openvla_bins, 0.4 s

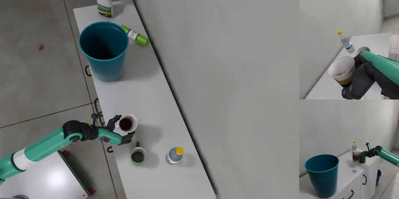R -118 123 1072, 41 -38 83, 64 77 4, 64, tips 21 15 153, 30 99 155, 6 98 154. Camera 1161, 9 -41 -91

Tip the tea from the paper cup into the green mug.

116 168 128 145 116 141 128 128 128 128 128 128 128 128 128 128
